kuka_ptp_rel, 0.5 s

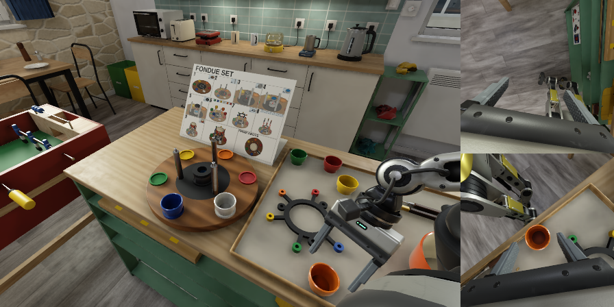R joints 61 118 -100 134 -71 51 -93, 166 -331 75, -1 48 -88, 100 2 0, 77. L joints 117 78 -94 121 -73 107 -135, 330 330 286, 0 0 -100, 0 -100 0, 110. Torso joints 438. Base. Head -34 37. Camera 112 -49 505, 66 -45 -61, -56 -83 0

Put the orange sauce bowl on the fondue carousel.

R: PTP_REL {A1 -2.14, A2 -4.64, A3 -3.64, A4 -0.36, A5 -4.65, A6 -6.22, A7 3.11}
